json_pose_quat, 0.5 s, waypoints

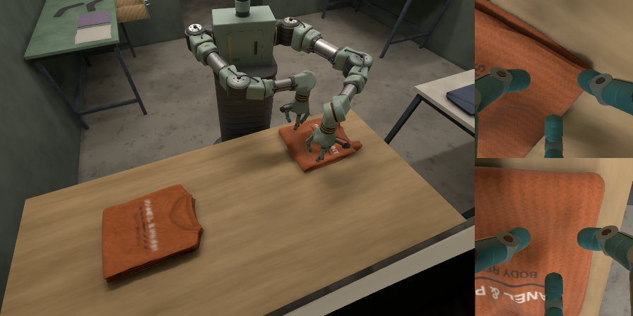R 357 219 100, 0 0 -100, -97 26 0, 47, tips 0 -32 147, 27 16 147, -27 16 146. L 557 264 101, 0 0 -100, 97 -26 -1, 47, tips 0 32 146, 27 -16 147, -27 -16 147. Base. Camera 1146 -135 893, -61 5 -79, 11 99 -2
{"right": {"position": [0.357, 0.219, 0.100], "rotation": [0.001, 0.610, -0.792, 0.000], "gripper": 0.047, "thumb": [0.000, -0.032, 0.147], "index": [0.027, 0.016, 0.147], "middle": [-0.027, 0.016, 0.146]}, "left": {"position": [0.557, 0.264, 0.101], "rotation": [0.002, -0.793, -0.609, 0.001], "gripper": 0.047, "thumb": [0.000, 0.032, 0.146], "index": [0.027, -0.016, 0.147], "middle": [-0.027, -0.016, 0.147]}, "base": [0.000, 0.000, 0.000]}

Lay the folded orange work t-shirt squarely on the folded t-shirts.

{"right": {"rotation": [0.002, 0.610, -0.793, 0.000], "middle": [-0.028, 0.016, 0.146]}, "left": {"position": [0.557, 0.265, 0.101], "rotation": [0.002, -0.793, -0.609, 0.002], "gripper": 0.048, "middle": [-0.028, -0.016, 0.147]}, "base": [0.010, -0.064, -0.002]}
